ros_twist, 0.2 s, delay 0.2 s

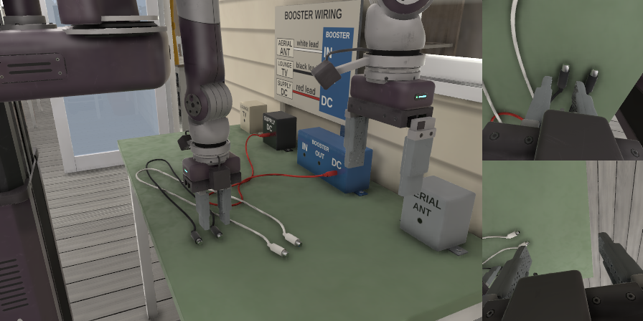R 356 -376 951, 0 0 -100, 0 -100 0, 94. L 200 -132 792, 0 -1 -100, -100 -7 0, 30. Base. Camera 5 -737 1145, 36 86 -35, 92 -39 -2

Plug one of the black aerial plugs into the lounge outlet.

right_twist: {linear: {x: 0.000, y: 0.000, z: 0.000}, angular: {x: 0.00, y: 0.00, z: 0.00}}
right_gripper: {position: 0.094}
left_twist: {linear: {x: -0.001, y: -0.004, z: -0.032}, angular: {x: 0.02, y: 0.01, z: 0.01}}
left_gripper: {position: 0.015}
cmd_vel: {linear: {x: 0.000, y: 0.000}, angular: {z: 0.00}}
